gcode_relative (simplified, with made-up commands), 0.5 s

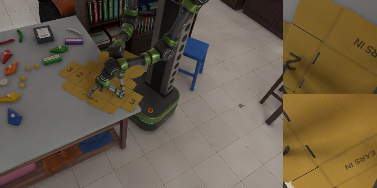R 476 20 772, 14 -16 -98, -16 -98 14, 126, tips 0 -100 129, 12 102 129, -12 102 129. L 594 65 771, 5 22 -97, 61 -78 -15, 126, tips 0 102 127, 12 -101 129, -12 -101 129. Base. Camera 1152 743 1886, -51 -38 -77, -68 73 9

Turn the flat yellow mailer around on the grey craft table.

T1 G91 G1 X8.8 Y-105.1 Z9.0 A-0.4 B-0.5 C-17.7 S126.1
T1 M100 (thumb) 0.0 -1.4 -0.4
T2 G91 G1 X10.6 Y101.0 Z12.0 A0.3 B0.9 C-18.9 S126.1
T2 M100 (thumb) 0.0 -1.7 1.8
